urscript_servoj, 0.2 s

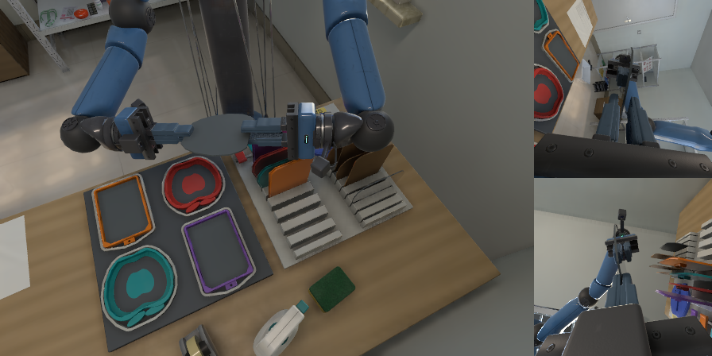R joints 27 9 76 95 -97 -23, 523 -195 300, 35 93 10, 34 -3 -94, 2. L joints -9 42 34 81 -100 145, 567 -80 314, -35 -93 -11, -35 3 94, 16. Torso joints 828. Base. Camera 901 -142 741, -47 14 -87, 29 96 0
servoj([0.4733, 0.1655, 1.3256, 1.6654, -1.6905, -0.4069]) # right
rq_move(251) # right
servoj([-0.1545, 0.7414, 0.5891, 1.4164, -1.7455, 2.5340]) # left
rq_move(213) # left
set_torso([0.828])
set_base([0.000, 0.000, 0.0000])

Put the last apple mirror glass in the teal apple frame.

servoj([0.4934, 0.1438, 1.3701, 1.6161, -1.6632, -0.3489]) # right
rq_move(255) # right
servoj([-0.1156, 0.7667, 0.5733, 1.3366, -1.7732, 2.4822]) # left
set_base([0.000, 0.000, -0.0001])
